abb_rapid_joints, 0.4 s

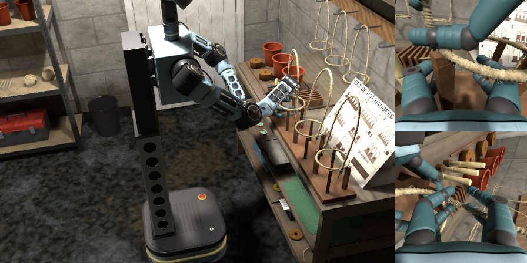R joints 47 12 -52 70 72 -49 -40, 589 79 906, 29 75 -59, 20 56 80, 20, tips 19 -18 131, 19 18 131, -19 17 131, -19 -18 131. L joints 54 16 -111 73 -42 -68 -138, 587 29 831, 98 -16 -8, -15 -99 8, 58, tips 19 35 131, 19 -39 131, -19 -33 131, -19 32 131. Torso joints 721. Base. Camera -102 -1537 1931, 12 80 -59, 98 -19 -7
T_ROB_R: MoveAbsJ [46.6,12.1,-52.0,69.7,72.2,-48.8,-39.8], vmax, fine, tool0;
T_ROB_R: g_MoveTo 19.7;
T_ROB_R: Set_thumb [18.7,-18.0,131.2];
T_ROB_R: Set_index [18.6,17.9,131.0];
T_ROB_R: Set_middle [-18.6,17.5,131.1];
T_ROB_R: Set_ring [-18.6,-17.9,131.1];
T_ROB_L: MoveAbsJ [53.5,15.8,-111.2,73.1,-42.2,-67.7,-138.3], vmax, fine, tool0;
T_ROB_L: g_MoveTo 58.0;
T_ROB_L: Set_thumb [18.6,34.9,130.9];
T_ROB_L: Set_index [18.6,-39.3,131.3];
T_ROB_L: Set_middle [-18.6,-32.8,130.8];
T_ROB_L: Set_ring [-18.6,31.9,130.8];
Set_torso [721.5];
Set_base [0.0,0.0,0.0];

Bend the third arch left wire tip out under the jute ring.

T_ROB_R: MoveAbsJ [45.9,11.9,-51.7,69.2,72.9,-48.3,-41.0], vmax, fine, tool0;
T_ROB_R: g_MoveTo 28.0;
T_ROB_R: Set_thumb [18.7,-26.1,132.6];
T_ROB_R: Set_index [18.6,18.3,131.1];
T_ROB_R: Set_middle [-18.6,17.6,130.9];
T_ROB_R: Set_ring [-18.6,-36.2,134.3];
T_ROB_L: MoveAbsJ [53.8,15.8,-111.8,72.7,-42.4,-66.6,-139.0], vmax, fine, tool0;
T_ROB_L: g_MoveTo 62.5;
T_ROB_L: Set_thumb [18.6,39.8,130.9];
T_ROB_L: Set_index [18.6,-38.5,131.2];
T_ROB_L: Set_middle [-18.6,-40.0,130.9];
T_ROB_L: Set_ring [-18.6,39.7,131.0];
Set_base [0.2,0.1,0.0];
